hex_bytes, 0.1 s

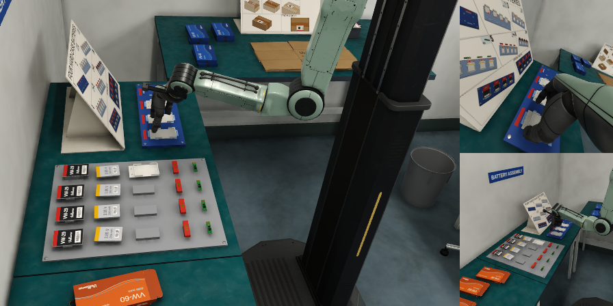R -165 848 1306, -24 97 -4, -19 -1 98, 40, tips 20 15 149, 20 97 150, 8 52 90, -14 49 80. Base. Camera 911, 6 59 81, 100 -9 0

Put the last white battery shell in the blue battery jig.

81D6D08097FE8087F5A71800800800800800800800800800800800800800800800
